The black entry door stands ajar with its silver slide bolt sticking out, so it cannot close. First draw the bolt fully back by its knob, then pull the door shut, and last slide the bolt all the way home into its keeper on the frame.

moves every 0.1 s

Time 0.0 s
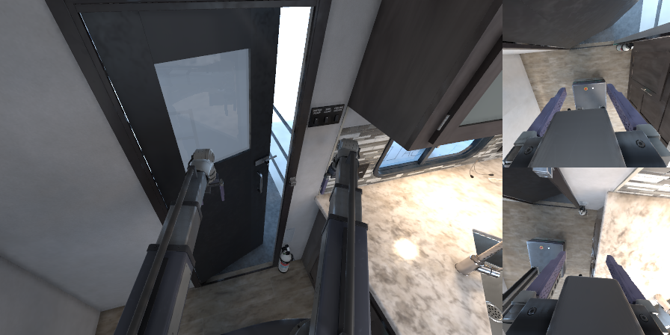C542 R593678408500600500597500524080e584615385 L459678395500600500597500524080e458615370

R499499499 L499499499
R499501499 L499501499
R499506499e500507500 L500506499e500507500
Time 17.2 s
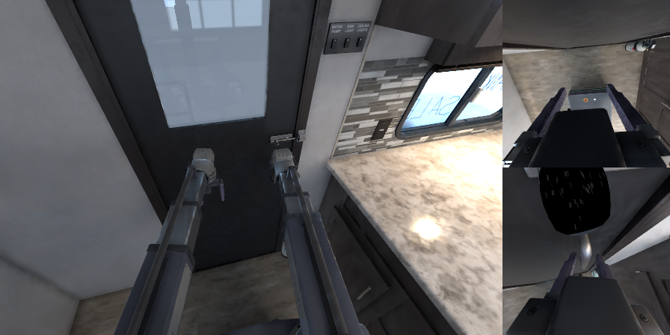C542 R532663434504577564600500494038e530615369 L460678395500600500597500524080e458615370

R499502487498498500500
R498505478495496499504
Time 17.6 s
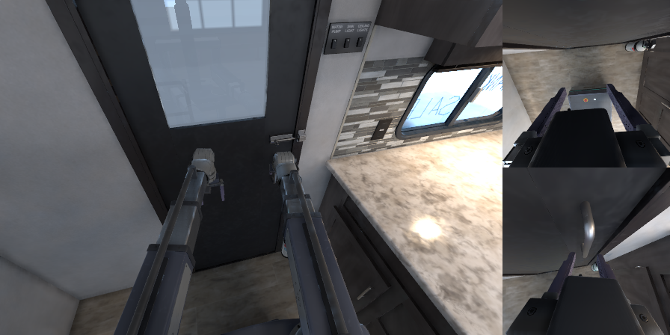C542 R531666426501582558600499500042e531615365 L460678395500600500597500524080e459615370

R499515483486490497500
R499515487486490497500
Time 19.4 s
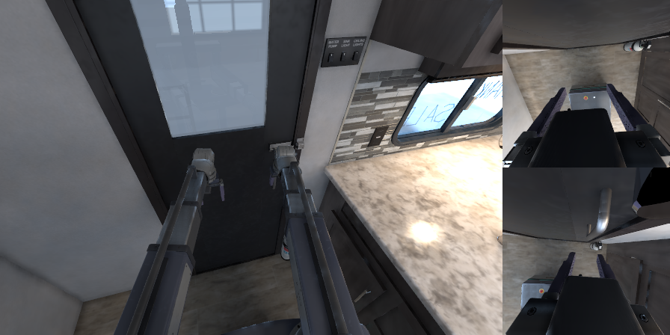C542 R531674419498594533597494523042e533614374 L460678395500600500597500524080e458614370

R500470500498500500500e500476500 L500468500e500476500
R500471499e500476501 L500469500e500476500
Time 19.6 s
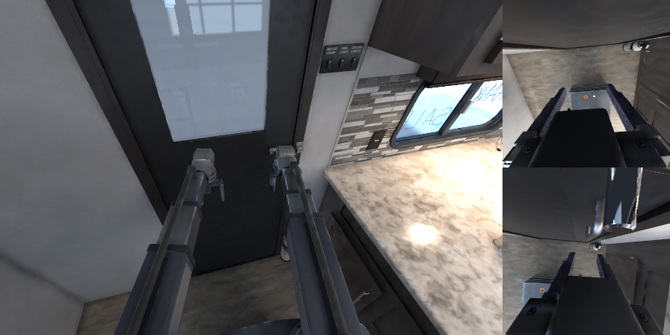C542 R531674419498594533597494523042e533615374 L460678395500600500597500524080e458615370

R500470499e500477499 L500469500e500477500
R500469500e499476499 L499468499e500476500
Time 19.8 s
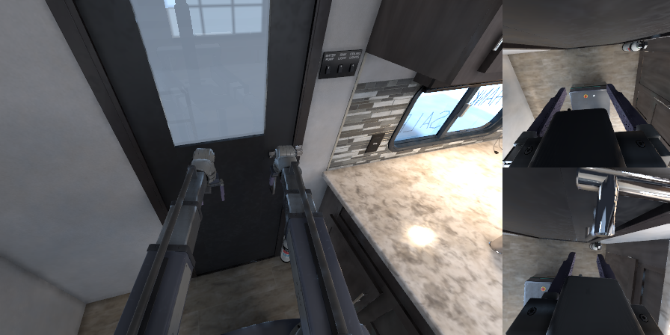C542 R531674419498594533597494523042e533615374 L460678395500600500597500524080e459615370

R500470500e499476500 L499469499e500476500
R499469500e499476499 L499468499e500476500
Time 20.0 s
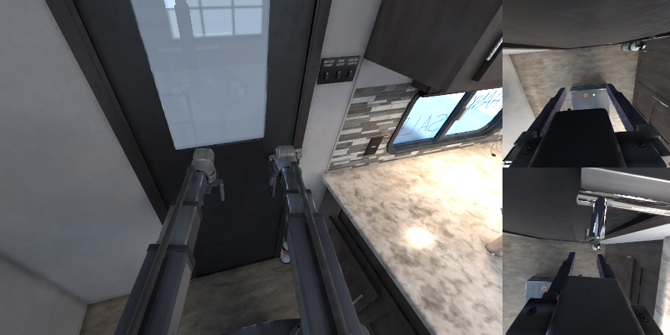C542 R531674419498594533597494523042e533615374 L459678395500600500597500524080e458615370

R499470499e499476499 L500468500e500476500
R500470499e499476500 L500469500e500476500
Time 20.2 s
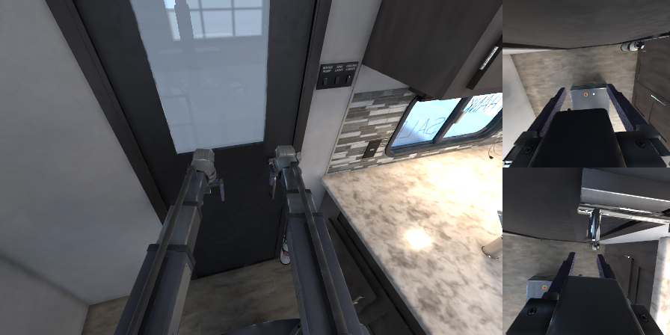C542 R531674419498594533597494523042e533615374 L459678395500600500597500524080e458615370

R500471499e500476501 L500470500e500476500
R500475500e500476503 L500473499e500476500
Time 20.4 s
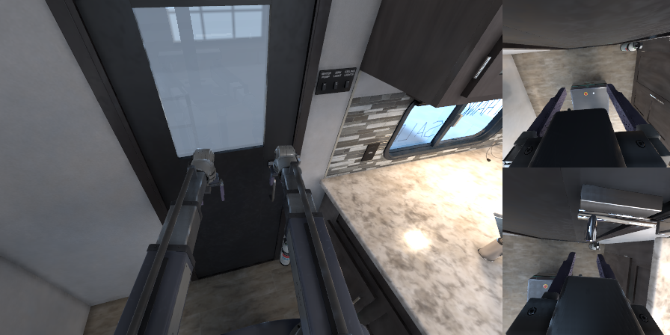C542 R531674419498594533597494523042e533615374 L459678395500600500597500524080e458615370

R500481500e499481504 L500480499e500481499
R500489500e499490502 L500489499e500490500
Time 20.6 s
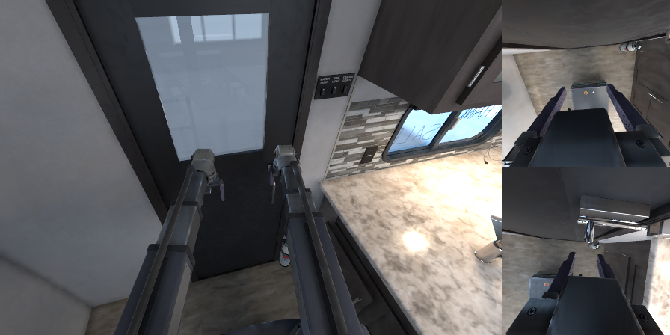C542 R531675419498595532597494523042e533614375 L460678395500600500597500524080e458614370

hold
hold
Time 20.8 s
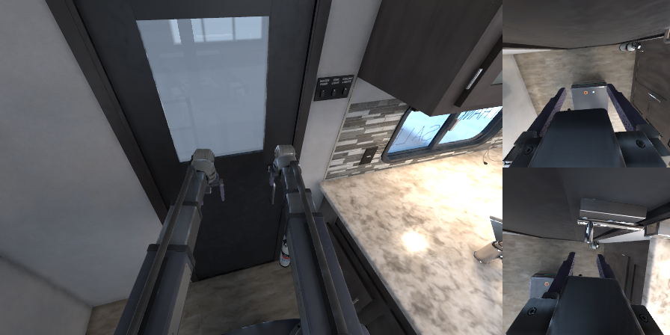C542 R531675419498595531597494523042e533615375 L460678395500600500597500524080e458615370

R499499500
R498499507
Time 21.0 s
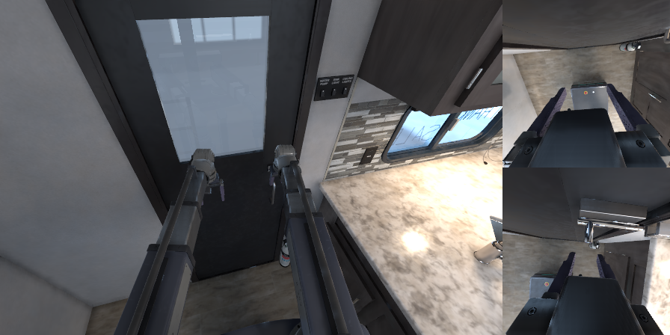C542 R531675420498595531597494523042e533615375 L460678395500600500597500524080e458615370

R496499514500500500493
R495499520
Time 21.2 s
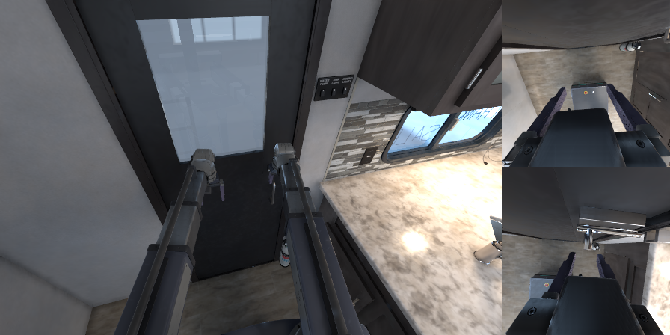C542 R530675423498595531597494523041e532615378 L460678395500600500597500524080e458615370

R495499521500500500486
R496499518
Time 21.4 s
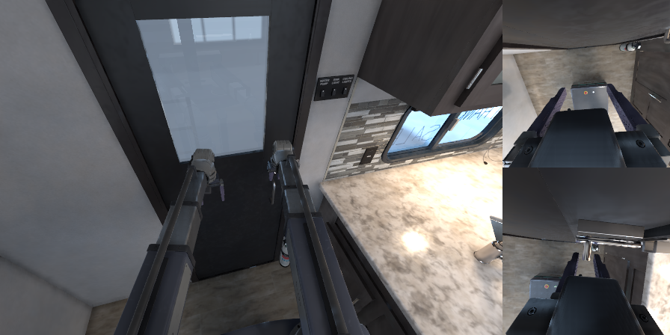C542 R530675428498595531597494523028e532615382 L460678395500600500597500524080e458615370

R496499513
R497498507
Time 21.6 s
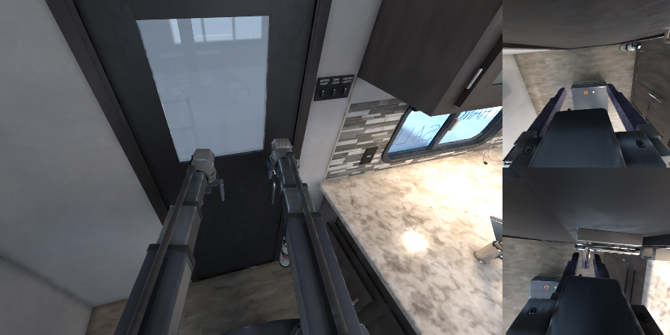C542 R529675430498595531597494523028e531615385 L460678395500600500597500524080e458615370

hold
hold
R500499499500500500472
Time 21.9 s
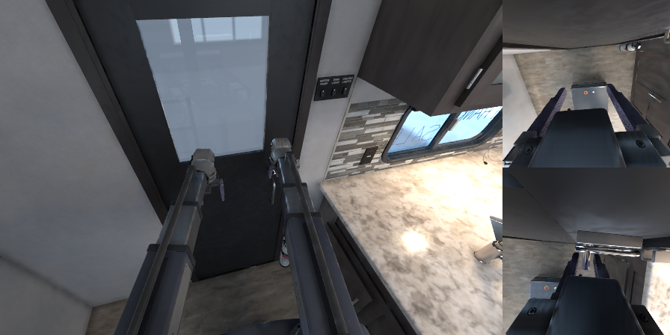C542 R529675430498595531597494523028e531615386 L460678395500600500597500524080e458615370

hold
hold
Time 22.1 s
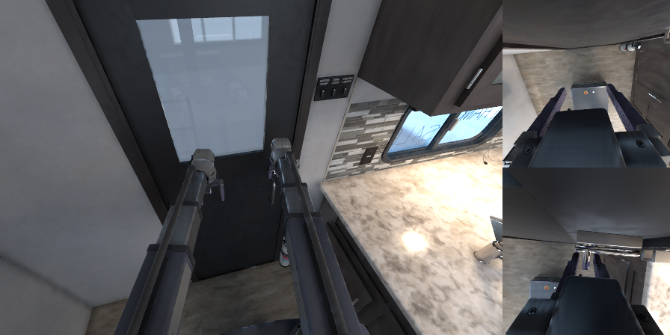C542 R529675430498595531597494523028e531615386 L460678395500600500597500524080e458615370

hold
hold
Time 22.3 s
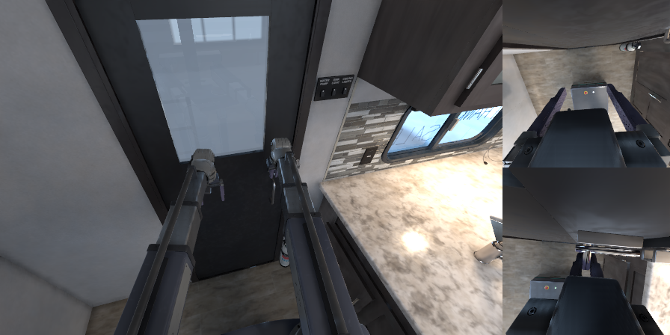C542 R529675430498595531597494523013e531615386 L460678395500600500597500524080e459615370

hold
R501499500
R507499500
